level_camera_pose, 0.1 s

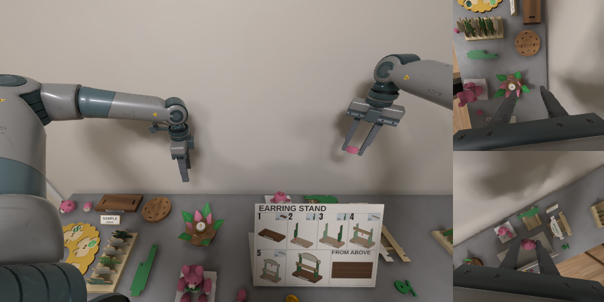R 443 363 493, -1 100 0, 80 1 -60, 38. L -161 480 501, -1 100 0, -7 0 100, 63. Base. Camera 746, 0 60 80, 100 1 0
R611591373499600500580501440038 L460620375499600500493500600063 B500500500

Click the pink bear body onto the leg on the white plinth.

R609590373500600500580500440029 L458620375500600500493500600063 B482505550
